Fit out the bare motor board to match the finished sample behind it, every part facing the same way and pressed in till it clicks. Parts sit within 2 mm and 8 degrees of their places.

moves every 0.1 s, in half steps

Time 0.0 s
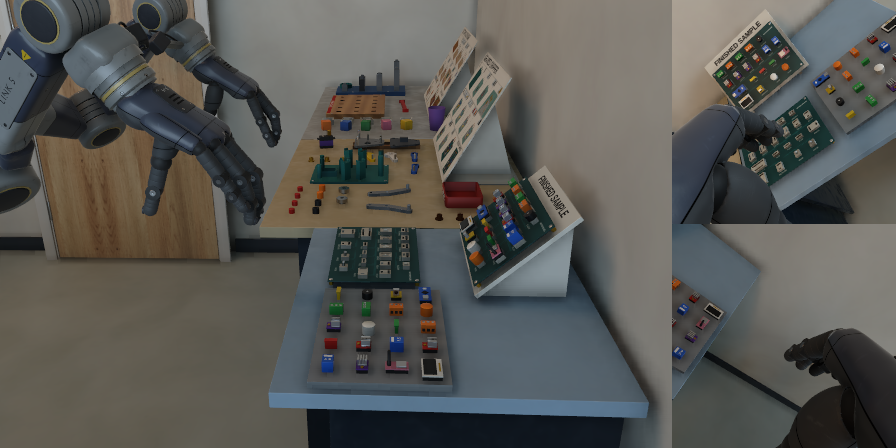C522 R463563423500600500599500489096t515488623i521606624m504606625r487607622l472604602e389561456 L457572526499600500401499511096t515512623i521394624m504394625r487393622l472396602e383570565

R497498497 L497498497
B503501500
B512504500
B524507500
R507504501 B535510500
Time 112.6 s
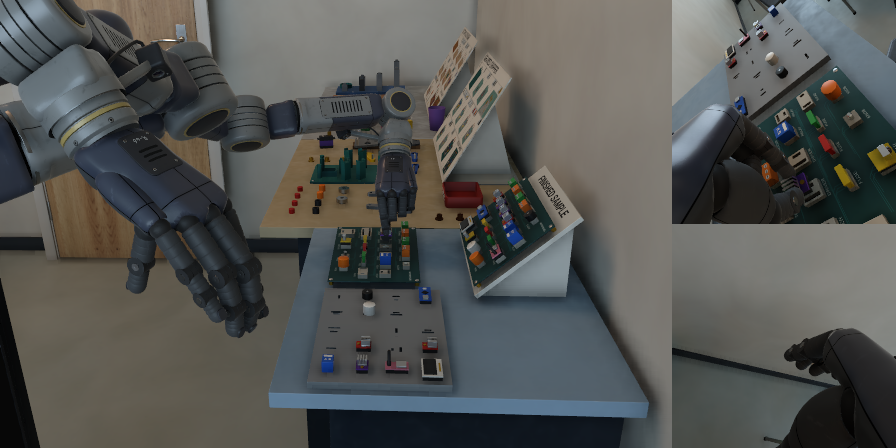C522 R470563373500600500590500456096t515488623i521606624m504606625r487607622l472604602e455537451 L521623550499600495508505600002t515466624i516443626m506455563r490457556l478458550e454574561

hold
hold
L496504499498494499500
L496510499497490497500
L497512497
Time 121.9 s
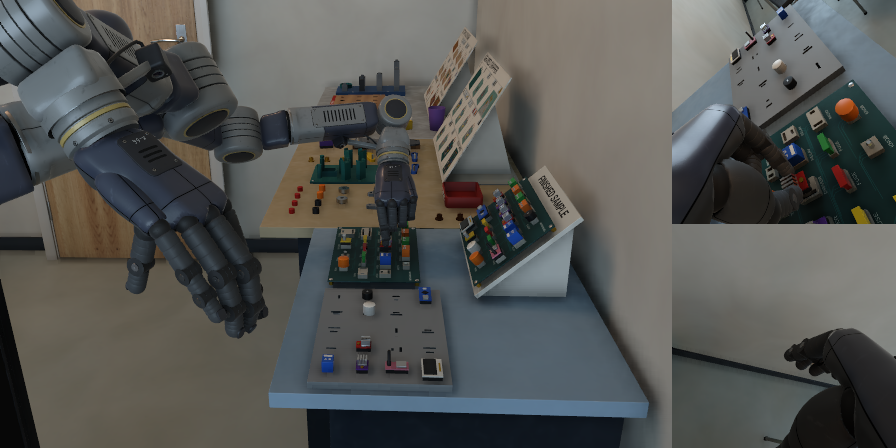C522 R470563373500600500590500456096t515488623i521606624m504606625r487607622l472604602e455537451 L520625540500600493504507600001t515464624i516441625m507455563r490458556l478459551e451579561

L497510500
L498508496
L498506496
hold
hold
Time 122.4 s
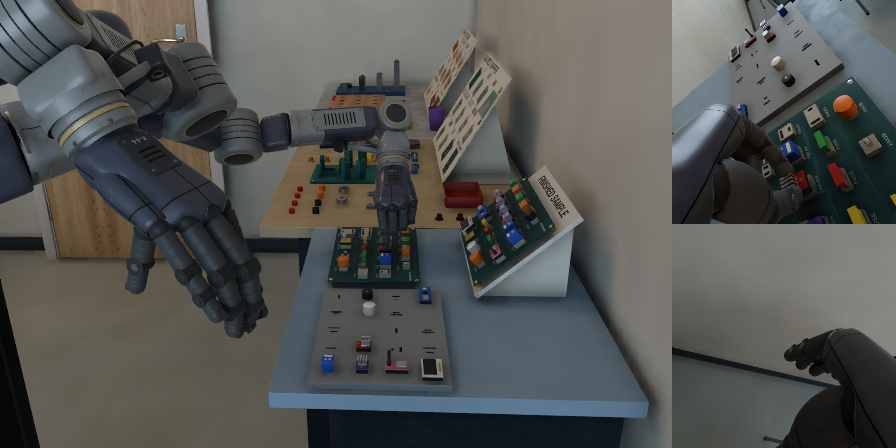C522 R470563373500600500590500456096t515488623i521606624m504606625r487607622l472604602e455537451 L520627540499600493504507600001t515464624i516441625m507455563r490458556l478459551e451580560

L497506500t503486495i502514495r500499500l500499500
L498512499t503483494i503516494
L497520497500500500500i503517494
L496526499
L494524498t503483494
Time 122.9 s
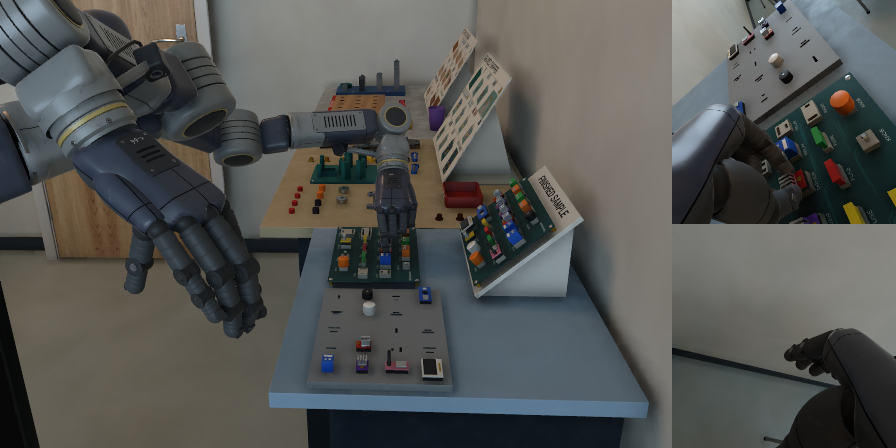C522 R470563372500600500590500456096t515488623i521606624m504606625r487607622l472604602e455537451 L520629540500600492504508600000t515463624i516441625m507455563r490457556l478458551e451580560

L497520497
hold
L497516497
L497514497t502487496i502513496
L497506497t501496499i501504499
L497498497t500501500i500499500
L498496499t500502500i499498500
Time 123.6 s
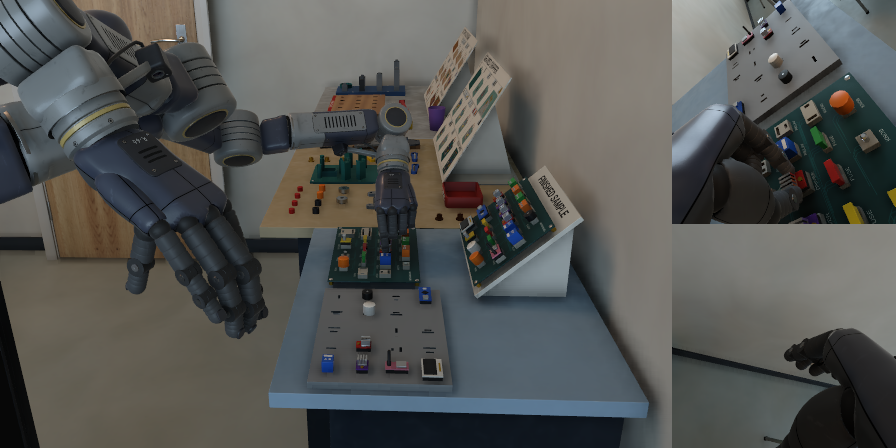C522 R470563373500600500590500456096t515488623i521606624m504606625r487607622l472604602e455537451 L520628540499600493504507600002t515464624i516440625m507455563r490457556l478458551e451580560

Lt500503500i499497500
hold
L497496497t500502500
L497492497t500503500m500500503r500501502l501502502
L497488497m500500505r500503504l500501503
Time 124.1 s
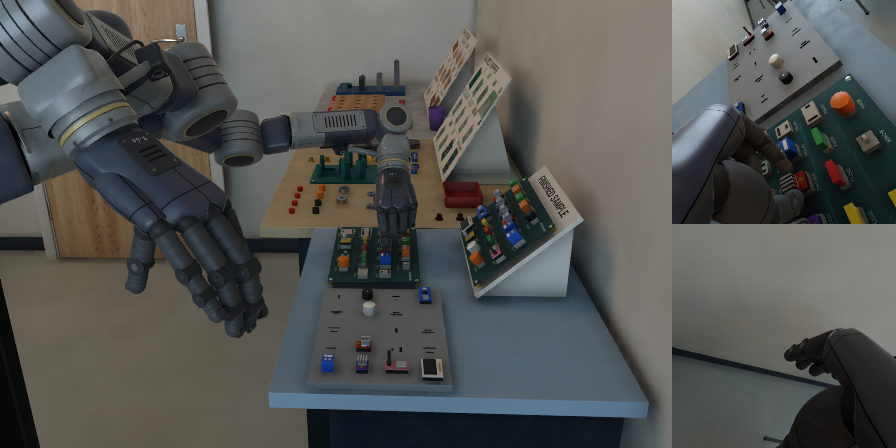C522 R470563373500600500590500456096t515488623i521606624m504606625r487607622l472604602e455537451 L520628540499600493504507600006t514468624i516437625m507455564r490457557l478458552e451580560

L498478499t501503500m500503506r500502506l501502505
L498468499i500499500m499501506r500501504l500501504
L497458497m499500505
L497454497r500500502l500500502e502480510
L497470497m500500502e502484507
